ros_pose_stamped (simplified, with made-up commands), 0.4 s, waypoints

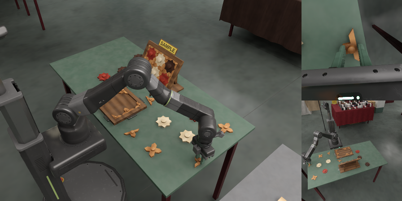R 456 -523 23, -1 0 -100, -17 -98 0, 28. Base. Camera -176 -945 1061, 46 58 -67, 79 -62 0
pose: {position: {x: 0.4558, y: -0.5229, z: 0.0230}, orientation: {x: -0.996, y: 0.088, z: 0.003, w: 0.002}}
gripper: {position: 0.0281}
base: {forward: 0.0000, left: 0.0000, turn_left: 0.000}

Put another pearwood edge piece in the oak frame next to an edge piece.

pose: {position: {x: 0.4552, y: -0.5227, z: 0.0348}, orientation: {x: -0.997, y: 0.081, z: 0.001, w: 0.001}}
gripper: {position: 0.0004}
base: {forward: 0.0000, left: -0.0004, turn_left: 0.000}
